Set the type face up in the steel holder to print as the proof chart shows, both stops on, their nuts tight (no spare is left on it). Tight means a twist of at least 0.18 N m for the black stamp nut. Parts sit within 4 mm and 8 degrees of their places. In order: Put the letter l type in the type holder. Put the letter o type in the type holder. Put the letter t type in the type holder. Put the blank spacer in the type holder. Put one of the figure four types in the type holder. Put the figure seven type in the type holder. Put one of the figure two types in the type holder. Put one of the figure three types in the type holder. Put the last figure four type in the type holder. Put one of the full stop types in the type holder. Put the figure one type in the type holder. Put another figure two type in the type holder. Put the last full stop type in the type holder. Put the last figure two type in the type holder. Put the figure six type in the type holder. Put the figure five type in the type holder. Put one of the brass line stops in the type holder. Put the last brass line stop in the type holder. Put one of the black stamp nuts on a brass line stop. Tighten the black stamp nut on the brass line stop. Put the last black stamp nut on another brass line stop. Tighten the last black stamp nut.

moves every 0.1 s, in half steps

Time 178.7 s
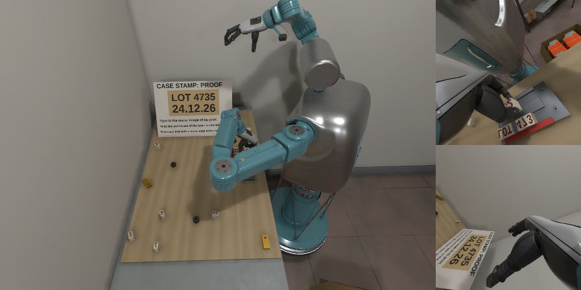C546 R522600487471589535405470497096t515488623i521606624m504606625e595595526 L530703435483598497402483487011t515472625i516437626m506455566e501654365

L536528535500530500500
L521530519502518499500
L509522508
L503514503
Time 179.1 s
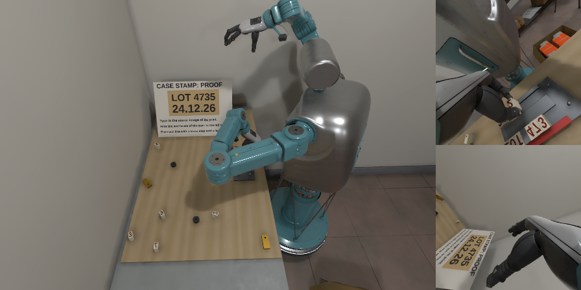C546 R522600487471589535405470497096t515488623i521606624m504606625e595595526 L534709438483599499402483498011t515472625i516437626m506455566e497657375

L499506503500500500500
L498502501
hold
hold
hold
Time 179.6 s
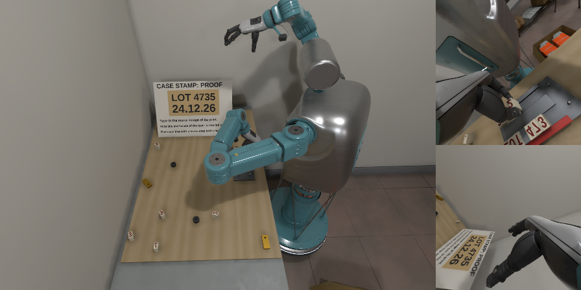C546 R522600487471589535405470497096t515488623i521606624m504606625e595595526 L534709439483599499402483498011t515472625i516437626m506455566e497658375

L501508497502500499500
L503518495504500499500
L503526497
L500528500e499504498
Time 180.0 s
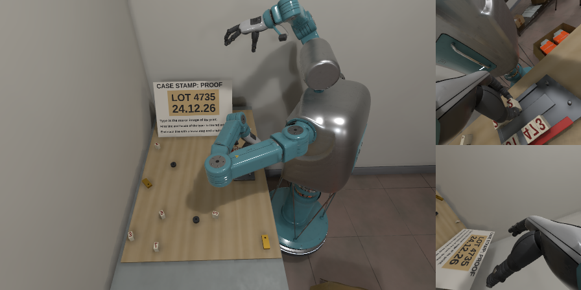C546 R522600487471589535405470497096t515488623i521606624m504606625e595595526 L535713438483599501401483498011t515472625i516437626m506455566e498659374

L501522502
L501514502
L505506503
L504502501501500497500
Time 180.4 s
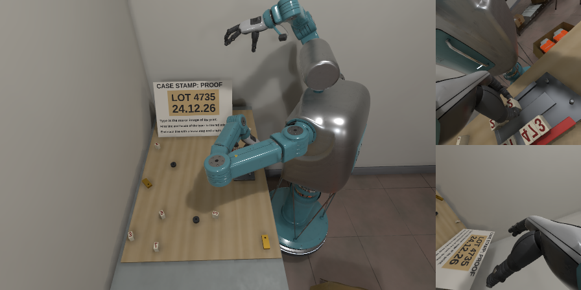C546 R522600487471589535405470497096t515488623i521606624m504606625e595595526 L535716439483599501401483498011t515472625i516437626m506455566e497660374

L498500501502500487500
L490502503501500477500
L489504504501500477500
L491506505501500483500
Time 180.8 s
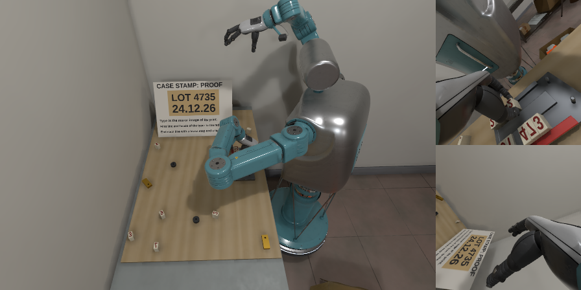C546 R521600487471589535405470497096t515488623i521606624m504606625e595595526 L534716439498600502400498498011t515472625i516437626m506455566e498661373

L495508504501500489500
L498508501i500504499
Lt500499500i500501500
L500500500t500501500i500499500
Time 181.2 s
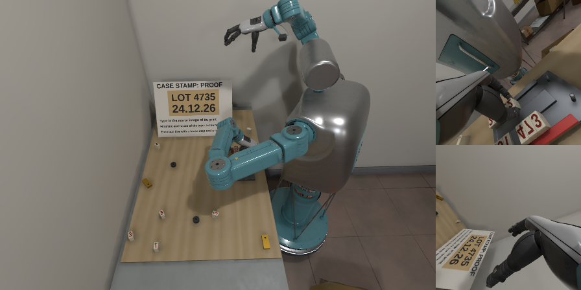C546 R522600487471589535405470497096t515488623i521606624m504606625e595595526 L534718439501600502400501498012t515472625i515436626m506455566e499662373

Lt500502500i500499500
Lt500502500i500498500
Lt500502500i500498500
Lt500505500i500494500m500500501
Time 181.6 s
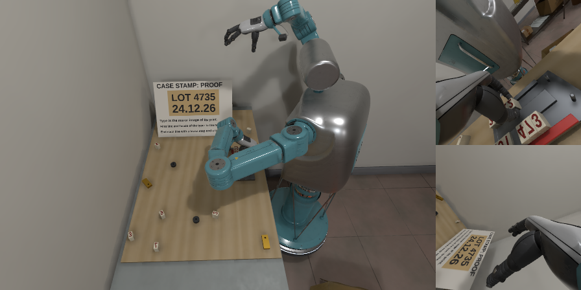C546 R522600487471589535405470497096t515488623i521606624m504606625e595595526 L534718439501600502400501498015t515475625i515434626m506455566e498662373

Li500493500m500502504
Li500495500m500501505
Lt500501500m500500505
Lm500500504
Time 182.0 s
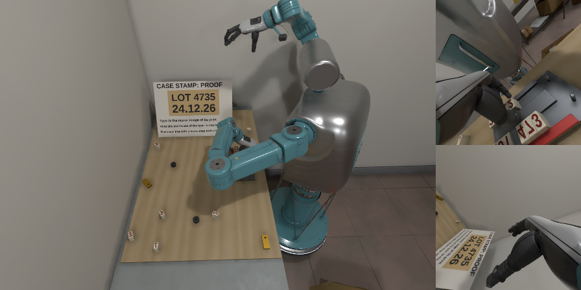C546 R522600487471589535405470497096t515488623i521606624m504606625e595595526 L534717439501600502400501498021t515479625i515428626m506456572e498662373

Lm500500502
Lm500500502
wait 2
L500492500
L500480500
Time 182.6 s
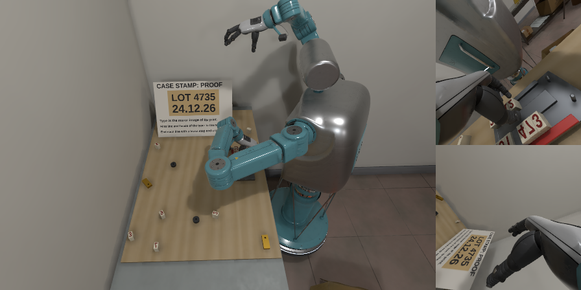C546 R522600487471589535405470497096t515488623i521606624m504606625e595595526 L534716439501600502400501498021t515479625i516428626m506457574e498662373

L501464502498500501500
L501454510
L506454538
L509462566
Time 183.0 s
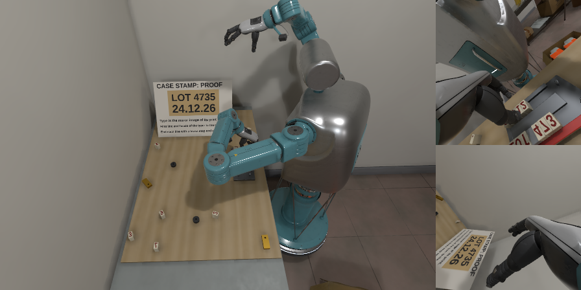C546 R522600487471589535405470497096t515488623i521606624m504606625e595595526 L535707445500600501400500498021t515479625i516428626m506457574e497660376

L511478585e476494588
L511492587e481494592
L511498579
L508500565
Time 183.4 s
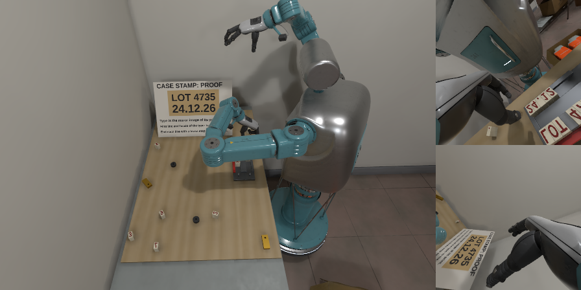C546 R522600487471589535405470497096t515488623i521606624m504606625e595595526 L537705462501600501400501498021t515479625i516428626m506457574e493659395

L506500544
L504500526
L502500512
hold
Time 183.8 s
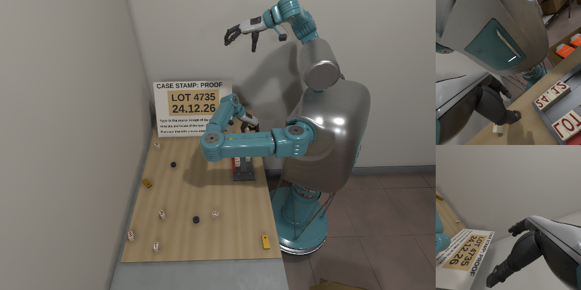C546 R522600487471589535405470497096t515488623i521606624m504606625e595595526 L538705467501600501400501498021t515479625i516428626m506457574e493659402

hold
L500500500
hold
R502494499 L500494500e503508501
R503480497e509478495 L500480500e511528501
R505462496e514460491 L502464499503500501500e521530501
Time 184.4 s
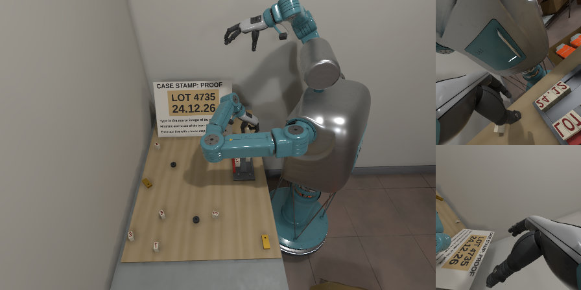C546 R522598487471589535405470497096t515488623i521606624m504606625e596594525 L537704467501600501400501498021t515479625i516428626m506457574e493662402

R505450496501500502500e515452489 L502452499e527520504
R502448499e513454487 L500448500e526508508
R497454503e511458488 L498454501e525502511
R495462504e508460493 L498462501e524500509
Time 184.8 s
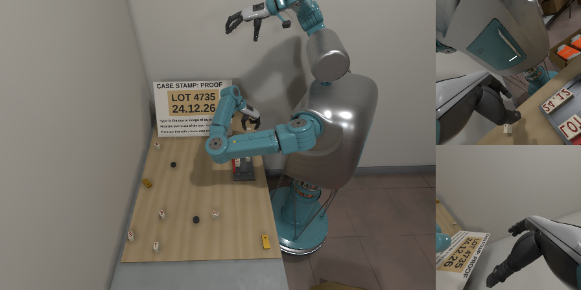C546 R522587486471589535405470497096t515488623i521606624m504606625e599584523 L538693467500600503400500498021t515479625i516428626m506457574e499664403

R496476501e506466500 L500476500498500501500e528502508
R497492503499500498500e503482503 L500492500e521512508
R497502503
hold
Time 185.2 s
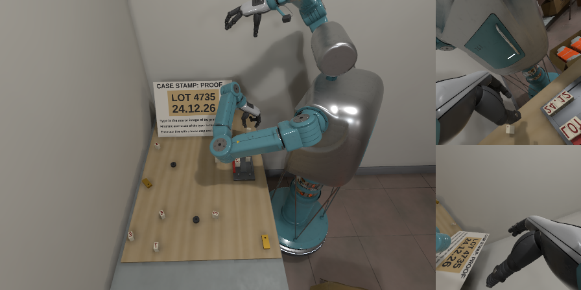C546 R522585487471589535404471497096t515488623i521606624m504606625e599580523 L538690467500600502400500498021t515479625i516428626m506457574e503666404

hold
hold
L503504510502506499500
L502512520506512498500
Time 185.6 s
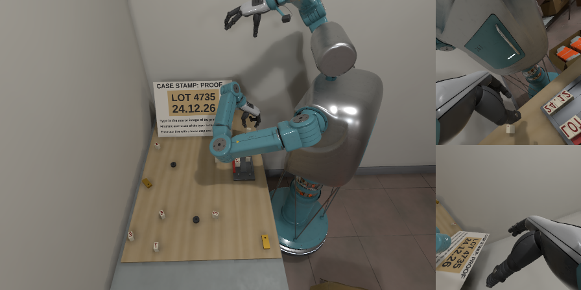C546 R522585487471589535404471497096t515488623i521606624m504606625e599580523 L538690467500600502400500499021t515479625i516428626m506457574e503666405

L503520537510522499500
L506528551515530500500
L510540570518542498500
L510550583522548495500
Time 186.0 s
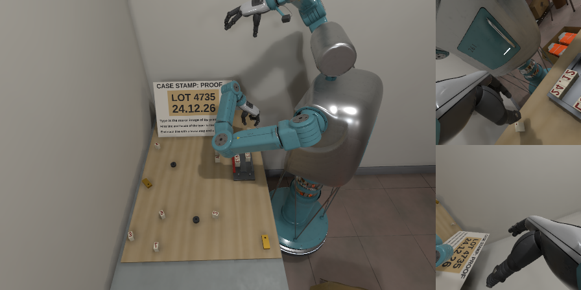C546 R522585487471589535404471497096t515488623i521606624m504606625e599580523 L539697478503599511402501521021t515479625i516428626m506457574e506669416

L509558581521546493500
L509564566519540494500e526504561
L506560544514528498500e514494537
L502548525508514499500e504490520
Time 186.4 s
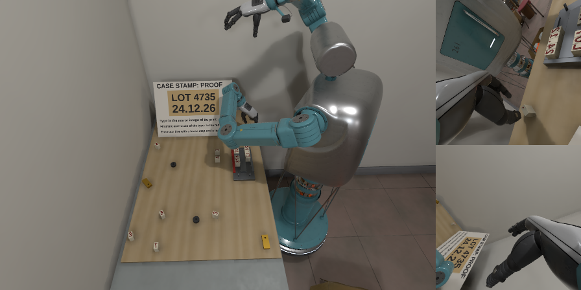C546 R522585487471589535404471497096t515488623i521606624m504606625e599580523 L541709493513597521412501548021t515479625i516428626m506457574e511670429

L501532510e498490507
L499518503e496492501
L498508501
L500502500500500500500
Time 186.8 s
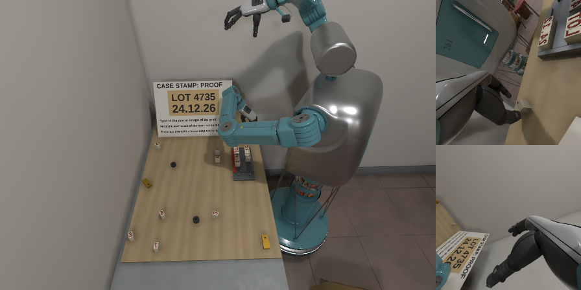C546 R522585487471589535404471497096t515488623i521606624m504606625e599579523 L541714494513597522413500550021t515479625i516428626m506457574e511668430

hold
hold
hold
L497510499
L497522499500498500500
